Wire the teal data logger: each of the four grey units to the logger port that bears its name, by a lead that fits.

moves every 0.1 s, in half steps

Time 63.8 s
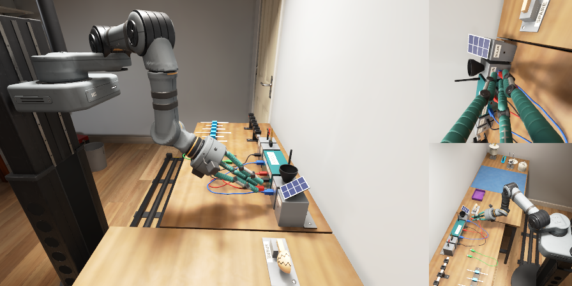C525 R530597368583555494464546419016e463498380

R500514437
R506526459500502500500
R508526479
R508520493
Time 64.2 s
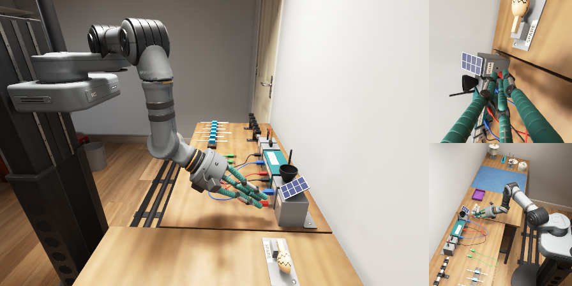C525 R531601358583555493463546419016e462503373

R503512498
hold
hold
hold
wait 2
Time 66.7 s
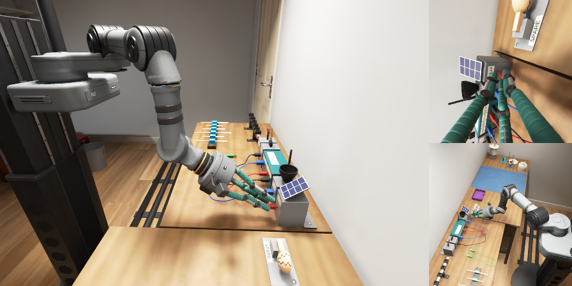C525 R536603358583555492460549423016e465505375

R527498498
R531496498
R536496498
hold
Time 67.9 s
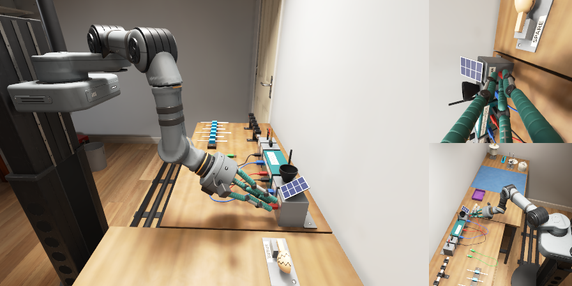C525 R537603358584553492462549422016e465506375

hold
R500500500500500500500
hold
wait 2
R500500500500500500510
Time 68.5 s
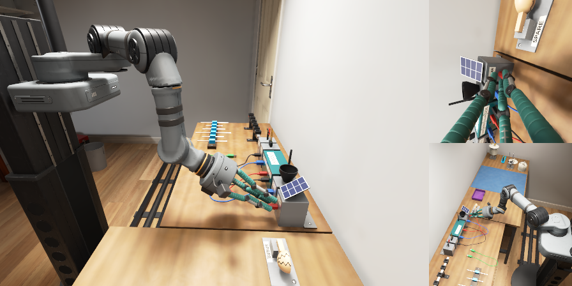C525 R537603358584553492462549422016e465507375

hold
hold
hold
R494494501
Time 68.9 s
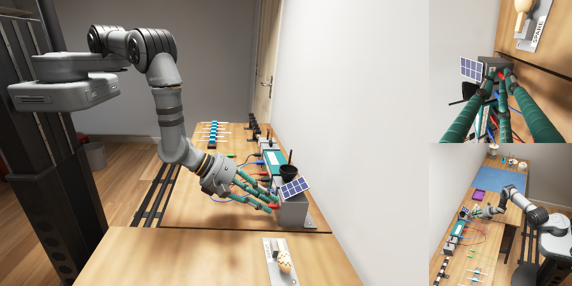C525 R537603358584553492462549422026e465507375

R479482503
R468476512500500500506
R463478536
R463484564497498499500
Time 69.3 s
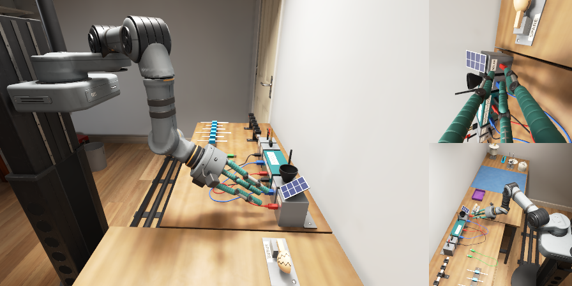C525 R530598363584553492462549422032e462501376

R465494586
R466502599497500499500
R467502601497500499500
R467502601497498499500
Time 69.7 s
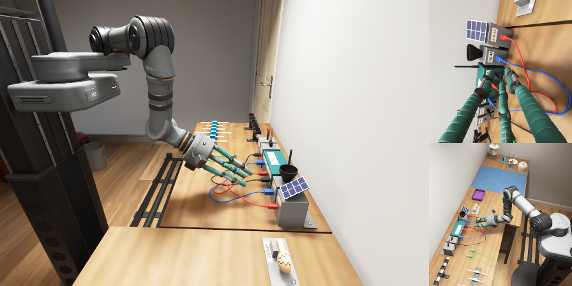C525 R522598385585553491462547420032e462500387

R465502602496498498500
R465502602496498498500
R465502602
R467502601497498499500
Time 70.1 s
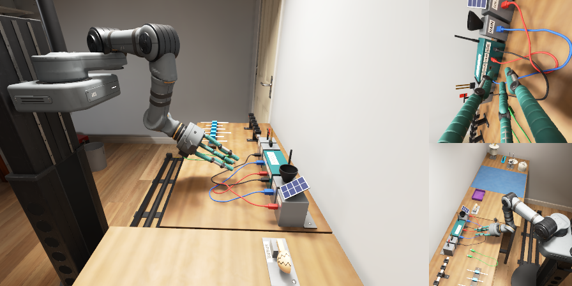C525 R514598407585552491464546419032e462502403

R467502601
R466502599496500498500
R465502602496500498500
R465502602497500499500
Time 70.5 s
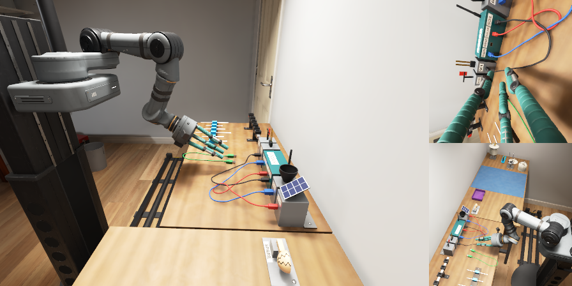C525 R506598429586551491465544417032e462505426

R466504599497498499500
R467506594
R471512580497500499500
R477514563
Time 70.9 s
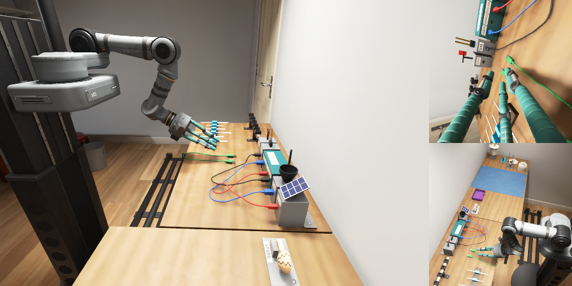C525 R499600449586550491466543416032e457507452

R483512542
R490508522
R496504509
hold
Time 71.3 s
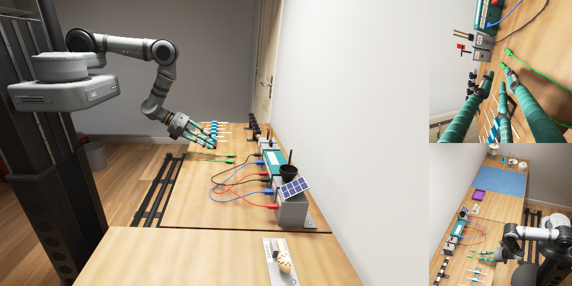C525 R497602453586550490466543416032e454509461

hold
hold
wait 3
R520510498
R539520496
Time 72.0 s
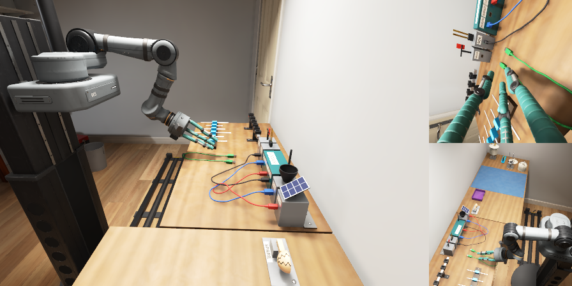C525 R499602453586550490466543416032e454509461

R557528494
R564532495
R553530495
R537524497
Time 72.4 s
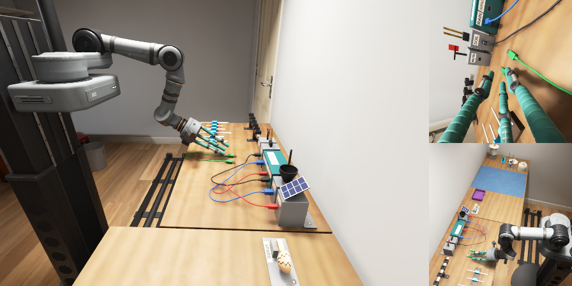C525 R512609452586550490466543416032e460514460

R522522498
R513518499500500500494
R506514499
R504508500
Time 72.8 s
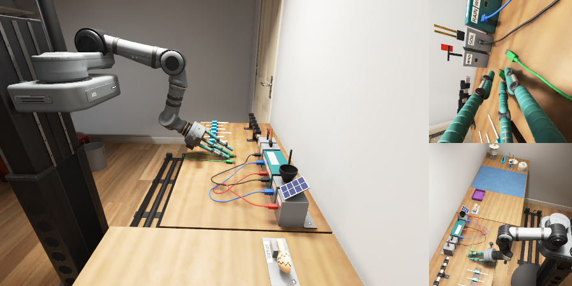C525 R515613451586550490466543416027e461518459

R500504500
hold
hold
R500504500501500502490
R500504500501500502490
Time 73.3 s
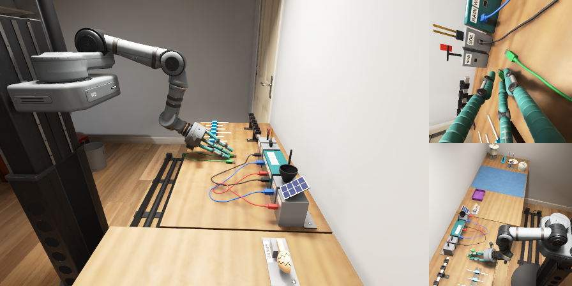C525 R515613451586550490466543417025e461518459

R500502500500500500490
R501502502500500500490
R500500500500500500490
R500500500500500500490
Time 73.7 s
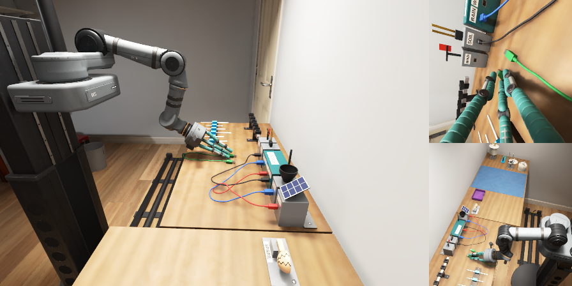C525 R515614451586550490466543417019e461518459

hold
hold
R504482500
R514466501499498498500
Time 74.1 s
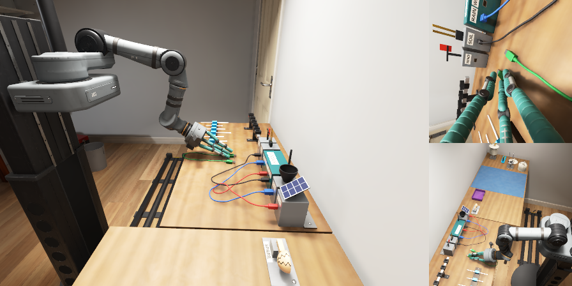C525 R516612451586550490466543417019e461517459

R544464500500496500500
R573472499500496500500
R581480499500496500500
R569482499500496500500
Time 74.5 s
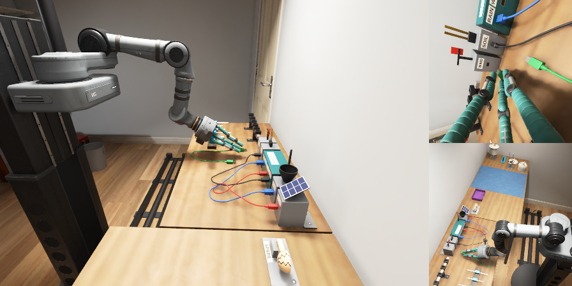C525 R529606451586550492468543416019e467510458

R548484499500496500500
R530490499
R513496499
hold
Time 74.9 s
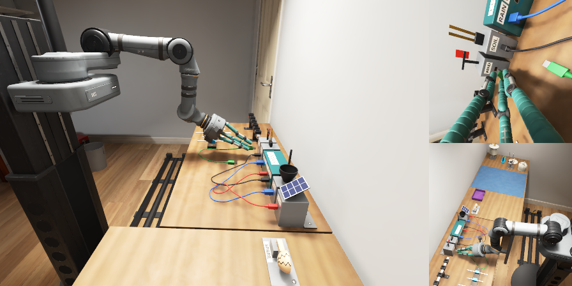C525 R537604451587550494469543415019e469508456

hold
hold
R500500500
hold
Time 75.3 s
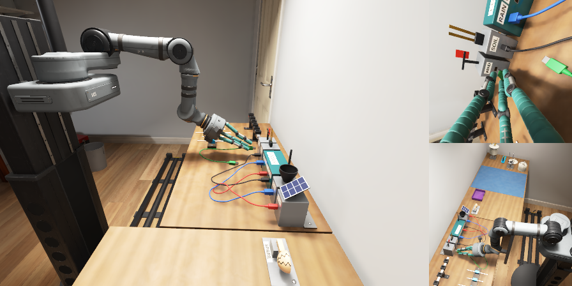C525 R536603451587550494469543415019e469508456

hold
hold
hold
hold
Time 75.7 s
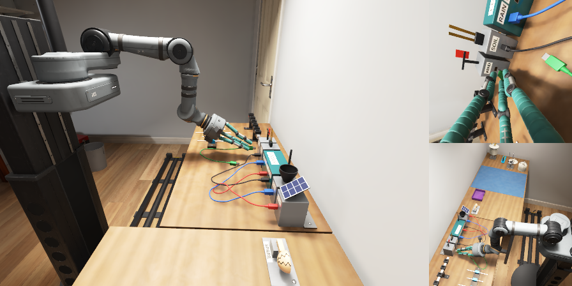C525 R537603451587550494469543415019e469508456

hold
hold
hold
R503500501
R507500500
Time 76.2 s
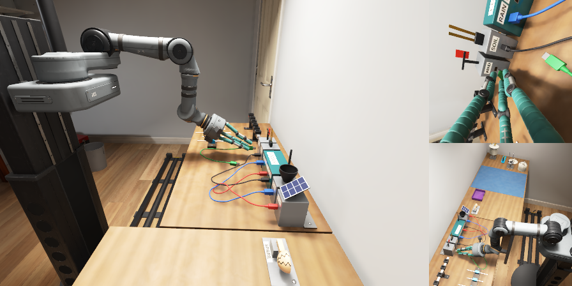C525 R537603451587550494469543415019e469508456

R509500499
R509500499
R509500499
R509500499
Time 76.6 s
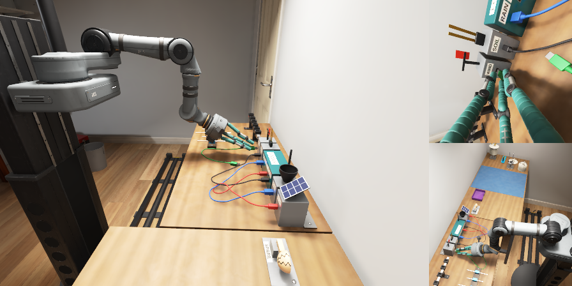C525 R539604451587550494469543415019e470508456

R509500499
R509500499
R509500499
R509500499
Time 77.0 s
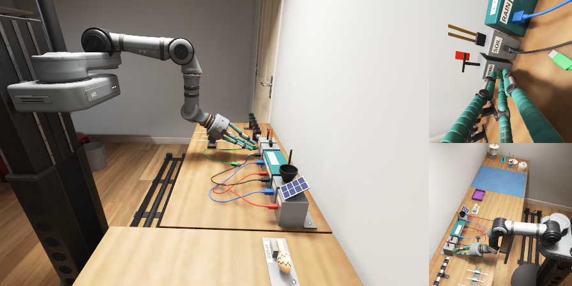C525 R540604451586550494469543415019e471508456

R512500500
hold
hold
hold
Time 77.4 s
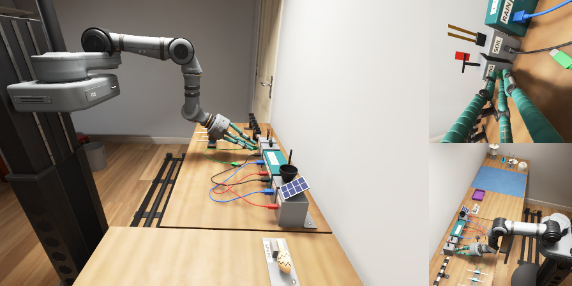C525 R541604451586550494469543415019e471508456

hold
hold
hold
R512498500
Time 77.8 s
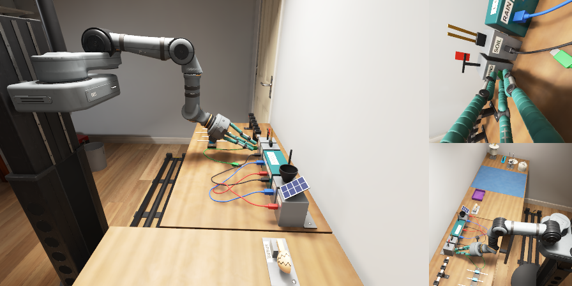C525 R541604451586550494469543415019e471508456

R518498499
R525496499
R530496499
R532496500
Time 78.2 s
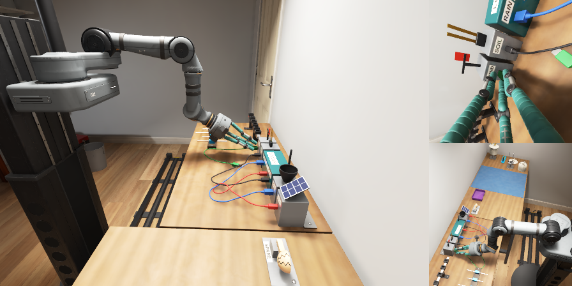C525 R542603451585552493468542415019e472507456

R535496500
R535496500
hold
R523496500
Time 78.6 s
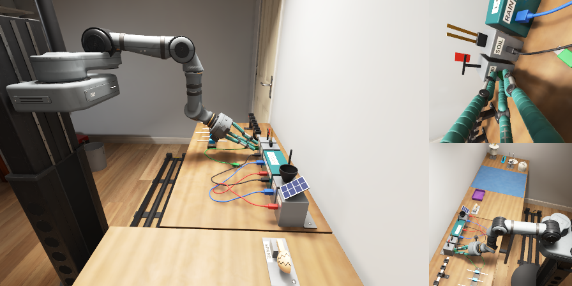C525 R543603451585552493468542415019e472507456

R518498499
R512498500
R507500500
R502500499
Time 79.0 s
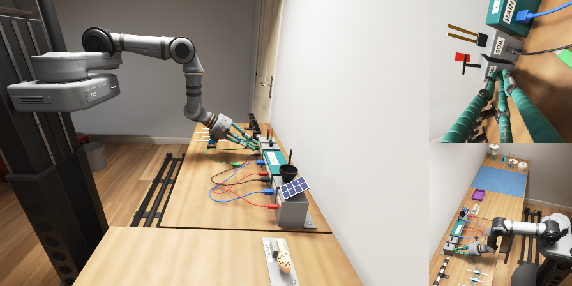C525 R543603451586551494469542415019e472507456

R497502499
hold
R496502500
hold
hold
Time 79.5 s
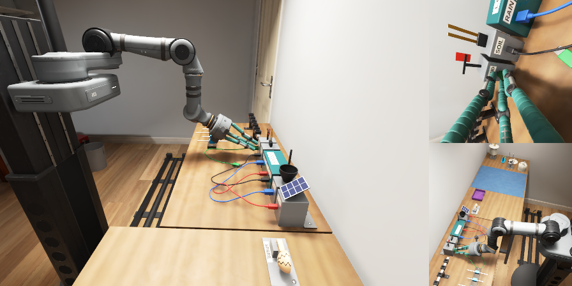C525 R543604451587550494469543415019e471508456

R496502500500500500510
hold
hold
hold
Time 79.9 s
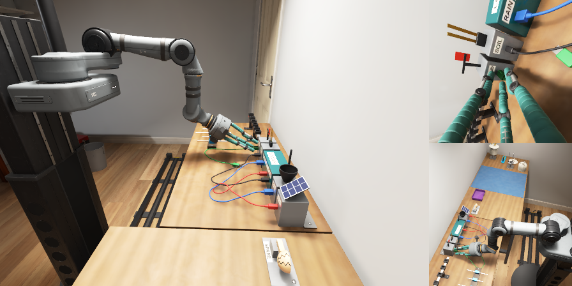C525 R542604451587550494469543415029e471509456

R493492500
R480478502
R464472498500506500500
R448478491500514500500
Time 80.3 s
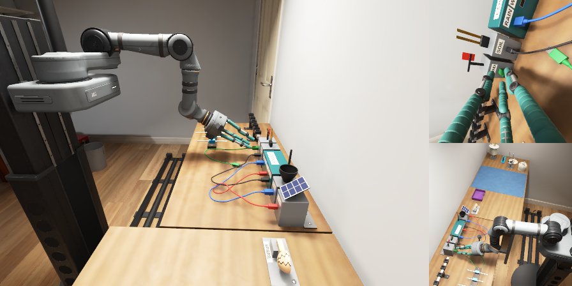C525 R536599450586550491467543416029e470504457

R436488482500524500503
R427496475500532500500
R421502472500536500500
R417504470500538500500e454504552
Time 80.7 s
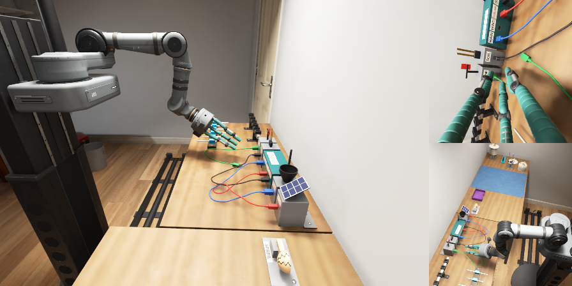C525 R520599445582550472448543426032e463502465

R421508472500530500500
R427514478500518500500
R440516482
R463512489
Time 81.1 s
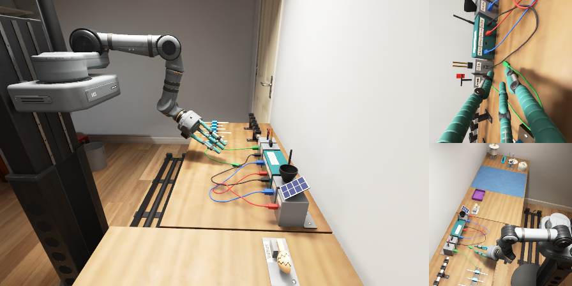C525 R507601441578550464441543432032e456505469

R479508496
hold
R499500498
hold
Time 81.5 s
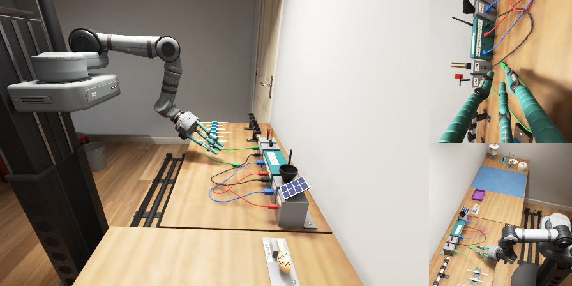C525 R504602441578550463440543432032e455506469

hold
hold
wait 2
R519500493500502500476
R540498486
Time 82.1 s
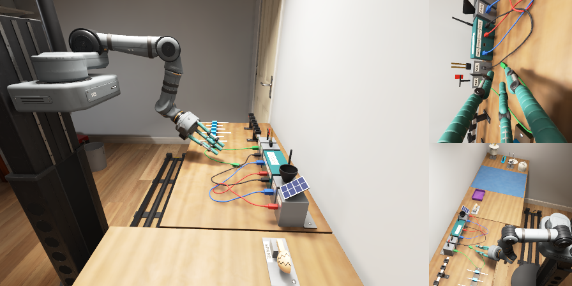C525 R506601440578550463440543433032e456506469

R556498481500500500500
R561500478
R545512483
R523528491500498500500
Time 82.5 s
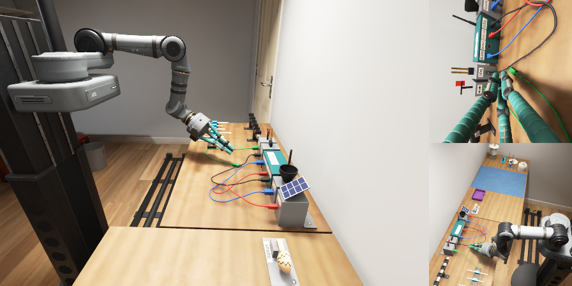C525 R517602435578550462440543433006e462506464

R507536496
R502536496500500500525
R507522491500500500500
R510508485
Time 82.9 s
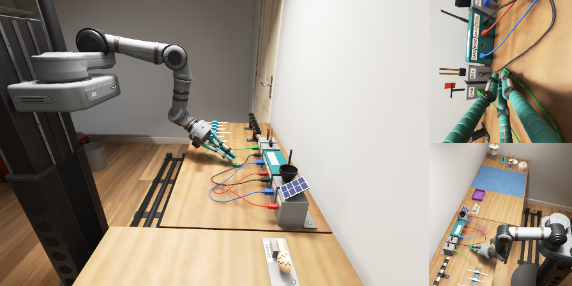C525 R519609434578550462440543432012e463513462

hold
hold
R500508500
R500516500
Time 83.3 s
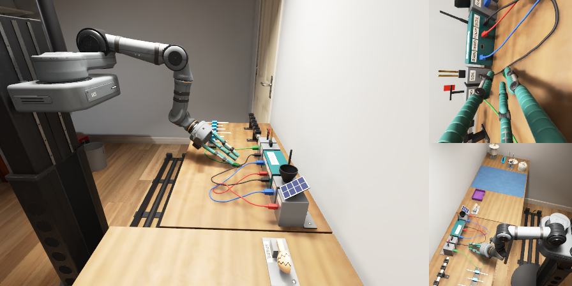C525 R520610433578550463440543432031e464514461

R500518500
R500512500
R500506500
hold
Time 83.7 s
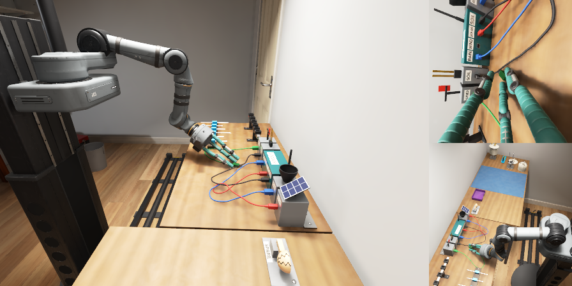C525 R520613433578550463440543432031e464517461

hold
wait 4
R500504500500500500494
R500506500
R500506500500500500493
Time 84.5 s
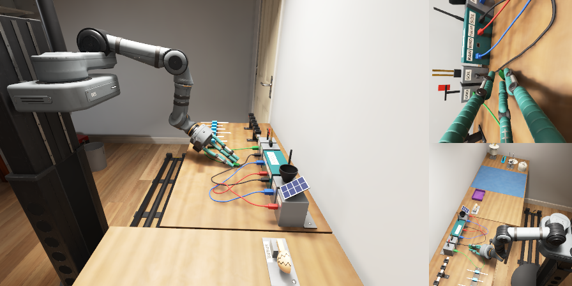C525 R520613433578550463441543432024e464517461

R499504498
hold
R499502498501500502490
R499502498501500502490
